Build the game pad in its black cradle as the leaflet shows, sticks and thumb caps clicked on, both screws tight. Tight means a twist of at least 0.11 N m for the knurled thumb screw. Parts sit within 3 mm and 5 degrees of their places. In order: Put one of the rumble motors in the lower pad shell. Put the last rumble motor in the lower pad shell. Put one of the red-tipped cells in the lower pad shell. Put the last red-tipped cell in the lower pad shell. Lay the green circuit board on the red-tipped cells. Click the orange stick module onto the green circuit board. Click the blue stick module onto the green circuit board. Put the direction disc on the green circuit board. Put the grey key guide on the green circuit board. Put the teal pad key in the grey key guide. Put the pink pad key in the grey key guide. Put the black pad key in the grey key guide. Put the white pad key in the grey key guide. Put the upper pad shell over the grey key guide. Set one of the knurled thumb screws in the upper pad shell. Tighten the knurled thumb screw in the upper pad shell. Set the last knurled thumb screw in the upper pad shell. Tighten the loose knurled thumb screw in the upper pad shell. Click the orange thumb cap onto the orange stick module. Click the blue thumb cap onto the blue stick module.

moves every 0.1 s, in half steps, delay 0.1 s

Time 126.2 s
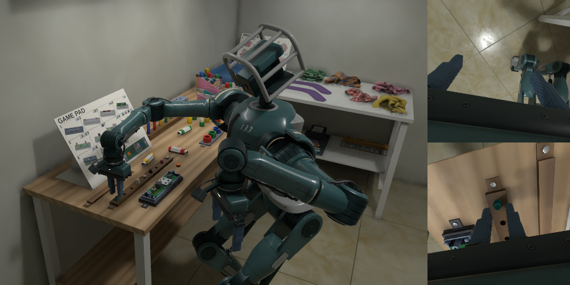C526 R427700541500600501409500541023e451643612 L520652437500600501463499593110e589627437

hold
R500500500
R500504500
R501512502
R501516502
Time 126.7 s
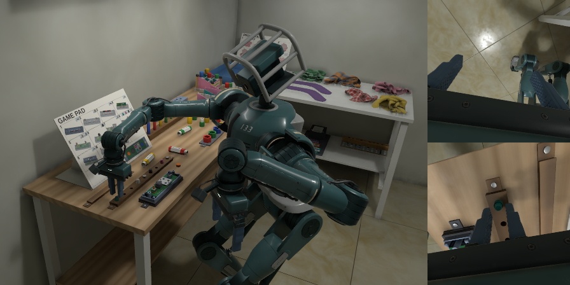C526 R427701541500600500409500541023e451644613 L520652437500600501463499593110e589627437

R500514500
R500510500
hold
hold
R500500500500500500483
hold
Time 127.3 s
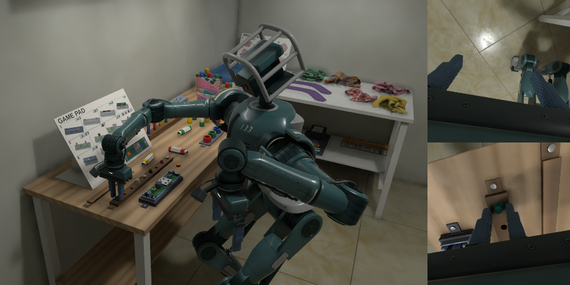C526 R427703541500600500409500541023e451645613 L520652437500600501463499593110e589627437

hold
hold
hold
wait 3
R500486500
R504470502500496500500
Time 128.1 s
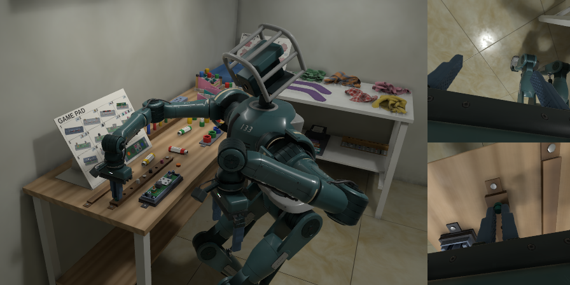C526 R427703541500600500409500541010e451644613 L520652437500600501463499593110e589627437

R515454509500486500500
R532448518500474500500
R551454530502468499500
R565466537502468499500
R573478542501468497500
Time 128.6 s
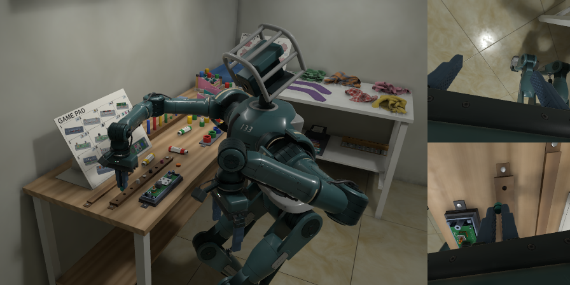C526 R435692545499600500403499522010e451639621 L520652437500600501463499593110e589627437

R575484545501466497500
R575490545502466499500
R577492544500468500500
R577498544499468498500
R574506544501468497500
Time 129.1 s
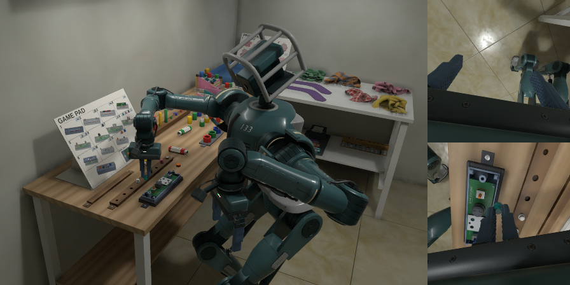C526 R455688558499600500400499492010e453639635 L520652437500600501463499593110e589627437

R562522537502468499500
R547534527502468499500
R528534515501476497500e503510512
R510528505499484498500
R501516502500492500500
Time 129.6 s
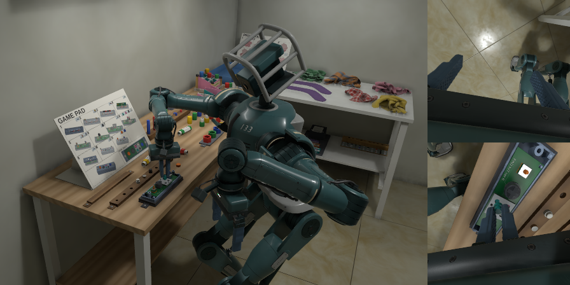C526 R468694565500600500406500466010e454642640 L520652437500600501463499593110e589627437

hold
R500500500
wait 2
R499502498
R499506498
R500510500
